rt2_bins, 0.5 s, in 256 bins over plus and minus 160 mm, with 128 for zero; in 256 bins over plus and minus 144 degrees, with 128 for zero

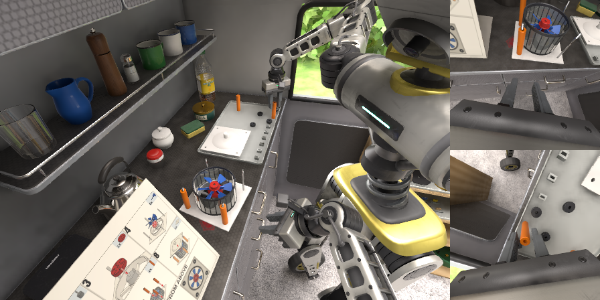R 83 -558 936, 0 0 -100, 99 10 0, 28. L 306 -3 930, 48 -51 -71, -73 -68 0, 30. Base. Camera 441 306 1491, -10 -74 -66, -98 20 -8

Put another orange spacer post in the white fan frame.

0 128 128 128 128 128 128 255 128 128 128 128 128 128 184 128 128 128
